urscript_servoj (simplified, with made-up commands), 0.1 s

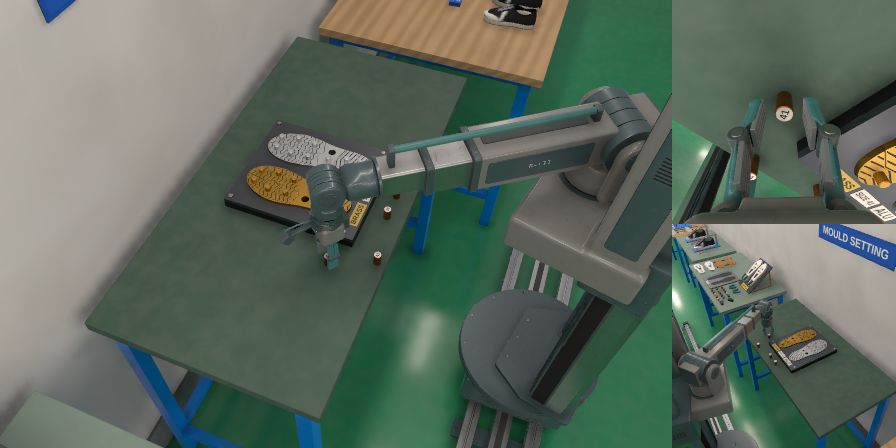R joints -47 87 70 70 0 -87 -16, 459 437 886, 0 0 -100, 89 -46 0, 37. Torso joints 659. Base. Camera -13 1063 2009, 36 -50 -79, -82 -58 -1
servoj([-0.8192, 1.5124, 0.070, 0.070, -0.0033, -1.5128, -0.2739])
rq_move(157)
set_torso([0.659])
set_base([0.000, 0.000, 0.0000])

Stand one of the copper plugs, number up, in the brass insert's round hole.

servoj([-0.8192, 1.5117, 0.070, 0.070, -0.0034, -1.5116, -0.2739])
rq_move(255)
